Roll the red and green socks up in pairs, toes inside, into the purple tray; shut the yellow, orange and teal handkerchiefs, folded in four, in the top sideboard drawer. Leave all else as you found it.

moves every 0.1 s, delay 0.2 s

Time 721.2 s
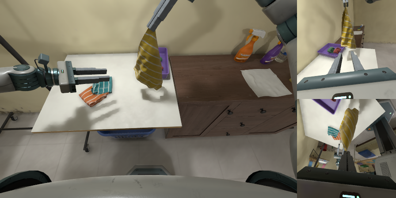C556 R498561366440574469546500411002e600543337 L453604354585535539542500409035e337547276 E500556

hold
hold
hold
hold
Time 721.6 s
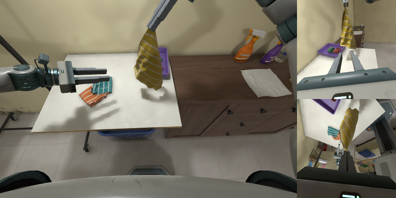C556 R498561366440574469546500411002e600543337 L453604354585535539542500409035e337547276 E500556

hold
hold
hold
hold
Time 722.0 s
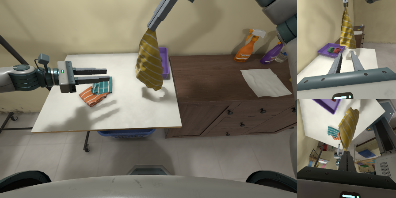C556 R498561366440574469546500411002e600543337 L453604354585535539542500409035e337547276 E500556

hold
hold
hold
hold
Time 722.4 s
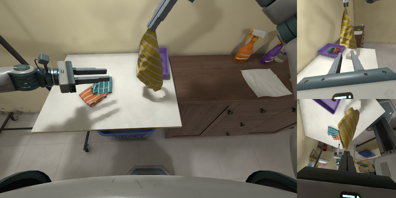C556 R498561366440574469546500411002e600543337 L453604354585535539542500409035e337547276 E500556

hold
hold
hold
hold
hold
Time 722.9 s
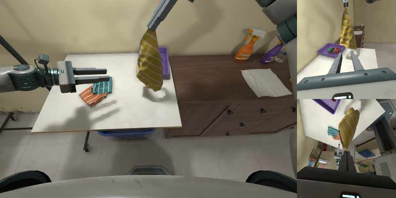C556 R498561366440574469546500411002e600543337 L453604354585535539542500409035e337547276 E500556

hold
hold
hold
hold
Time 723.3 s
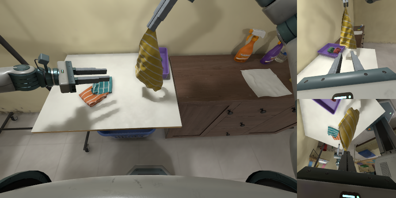C556 R498561366440574469546500411002e600543337 L453604354585535539542500409035e337547276 E500556

hold
hold
hold
hold
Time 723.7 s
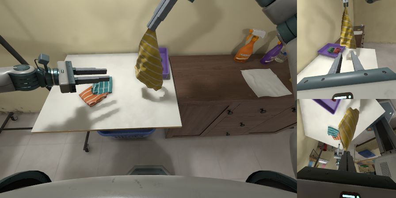C556 R498561366440574469546500411002e600543337 L453604354585535539542500409035e337547276 E500556

hold
hold
hold
hold
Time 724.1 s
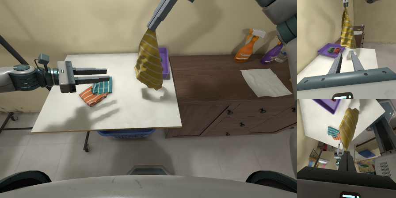C556 R498561366440574469546500411002e600543337 L453604354585535539542500409035e337547276 E500556

hold
hold
hold
Le500504501
hold
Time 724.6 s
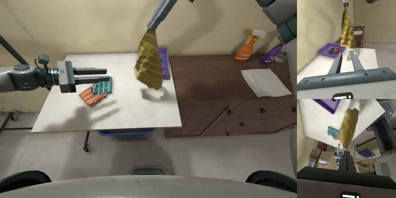C556 R498561366440574469546500411002e600543337 L453604354585535539542500409035e337547276 E500556

L501499498e499509499
Re498502501 Le499511498
Re498497501 Le500512497
Le500511497
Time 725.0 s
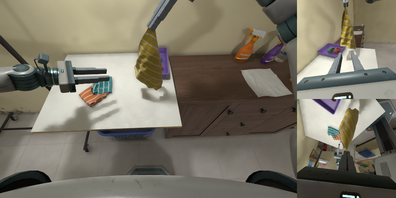C556 R498561366440574469546500411002e600543337 L453604354585535539541500409035e336549275 E500556

Le500511498
Le500511498
Le500511498
Le500512498
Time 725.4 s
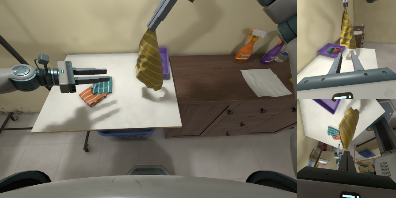C556 R498561366440574469546500411002e600543337 L453604354585535539542500409035e336553274 E500556

Le501515498
Le500515497
Le500514497
Le500514497
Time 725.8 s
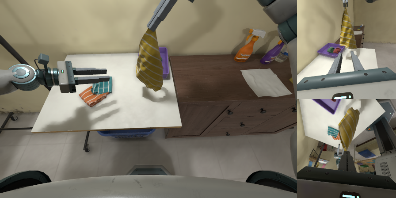C556 R498561366440574469546500411002e600543337 L453604354585535539541500409035e335557272 E500556

Le501514498
Le502517498
Le501516497
Le501516497
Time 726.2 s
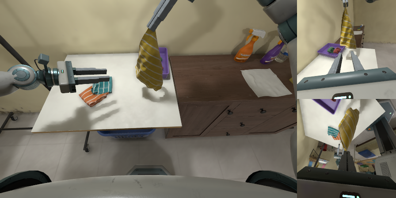C556 R498561366440574469546500411002e600543337 L453604354585535539541500409035e335562270 E500556

Le502516498
Le502518497
Le503520497
Le504522497
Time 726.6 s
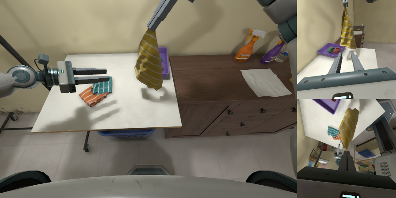C556 R499561366440574469546500411002e600543337 L453604354585535539541500409035e336567268 E500556

Le504521497
hold
Le502511499
hold
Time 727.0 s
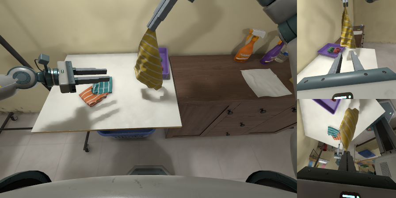C556 R498561366440574469546500411002e600543337 L453604354585535539541500409035e336573267 E500556

hold
hold
hold
hold
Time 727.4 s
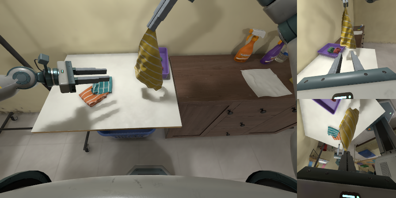C556 R499561366440574469546500411002e600543337 L453604354585535539542500409035e336574266 E500556

hold
hold
hold
hold
